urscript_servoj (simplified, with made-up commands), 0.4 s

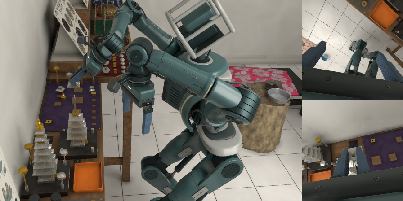R joints 130 7 -102 91 -95 78 85, 518 40 274, 71 0 -70, -1 -100 0, 17. L joints 3 127 27 97 -49 109 -136, 323 383 337, 2 3 -100, 37 -93 -2, 110. Torso joints 267. Base. Camera 423 1172 923, -15 -82 -55, -99 14 6
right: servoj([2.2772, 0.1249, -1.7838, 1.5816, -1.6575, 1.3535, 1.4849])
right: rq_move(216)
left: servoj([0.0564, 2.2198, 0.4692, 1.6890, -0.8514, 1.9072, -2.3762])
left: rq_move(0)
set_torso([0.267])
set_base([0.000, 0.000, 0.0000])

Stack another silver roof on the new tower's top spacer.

right: servoj([2.2618, -0.0492, -1.7571, 1.4129, -1.6436, 1.3783, 1.4884])
right: rq_move(255)
left: servoj([0.0566, 2.2201, 0.4697, 1.6889, -0.8505, 1.9071, -2.3758])
set_base([0.000, 0.000, 0.0002])
